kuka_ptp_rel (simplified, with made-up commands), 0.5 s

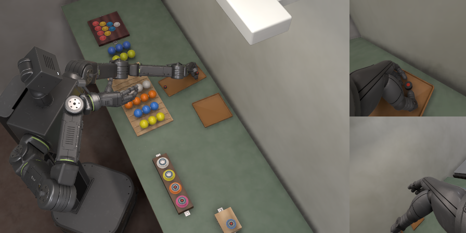R joints 119 29 -68 129 -116 62 -26, 345 112 585, 2 96 -28, 100 -3 -4, 81, tips 13 -10 103, 18 89 104, 3 90 105, -11 90 102, -24 88 86. L joints 5 44 7 67 -1 -58 116, 448 674 2, 52 18 -84, 34 -94 0, 18, tips 13 -18 90, 14 -61 91, 5 -37 62, -8 -34 55, -18 -33 50. Torso joints 819. Base. Camera 844 -605 1729, -21 48 -85, 94 34 -3

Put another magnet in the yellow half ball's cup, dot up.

R: PTP_REL {A1 -0.01, A2 -0.10, A3 -0.05, A4 -0.12, A5 -0.03, A6 -0.01, A7 -0.04}
L: PTP_REL {A1 0.12, A2 0.00, A3 -0.04, A4 -0.18, A5 0.01, A6 0.08, A7 -0.05}
L: GRIP(10.5)
L: SET_thumb({thumb_x 0.7, thumb_y -5.3, thumb_z 0.4})
L: SET_index({index_x 1.0, index_y 6.7, index_z -0.4})
